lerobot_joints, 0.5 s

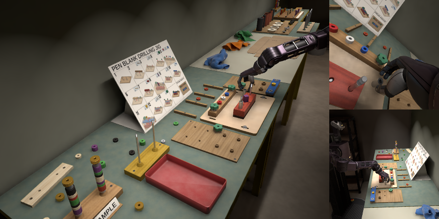R joints 95 42 -109 100 56 -53 66, 574 -129 40, 0 0 -100, 99 13 0, 24, tips 12 21 104, 20 58 106, 5 57 105, -9 36 47, -19 35 43. Torso joints 628. Base. Camera -35 866 588, 67 -54 -51, -65 -76 -5
{"j1.pos": 95.2, "j2.pos": 41.9, "j3.pos": -109.1, "j4.pos": 99.7, "j5.pos": 56.5, "j6.pos": -53.3, "j7.pos": 65.8, "grip.pos": 29, "thumb_x.pos": 11.9, "thumb_y.pos": 21.0, "thumb_z.pos": 104.4, "index_x.pos": 19.8, "index_y.pos": 57.7, "index_z.pos": 105.7, "middle_x.pos": 4.5, "middle_y.pos": 56.6, "middle_z.pos": 105.0, "ring_x.pos": -8.9, "ring_y.pos": 36.1, "ring_z.pos": 47.3, "little_x.pos": -18.6, "little_y.pos": 34.7, "little_z.pos": 43.3, "t1.pos": 628.3, "forward.pos": 0.0, "left.pos": 0.0, "turn_left.pos": 0.0}

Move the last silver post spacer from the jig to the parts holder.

{"j1.pos": 105.3, "j2.pos": 39.3, "j3.pos": -105.8, "j4.pos": 106.1, "j5.pos": 65.9, "j6.pos": -62.4, "j7.pos": 66.4, "grip.pos": 38, "thumb_x.pos": 12.3, "thumb_y.pos": 17.3, "thumb_z.pos": 104.3, "index_x.pos": 19.9, "index_y.pos": 62.0, "index_z.pos": 105.7, "middle_x.pos": 5.5, "middle_y.pos": 60.7, "middle_z.pos": 105.0, "ring_x.pos": -8.3, "ring_y.pos": 34.3, "ring_z.pos": 54.5, "little_x.pos": -18.1, "little_y.pos": 33.9, "little_z.pos": 49.2, "t1.pos": 628.3, "forward.pos": -0.1, "left.pos": 0.1, "turn_left.pos": 0.0}
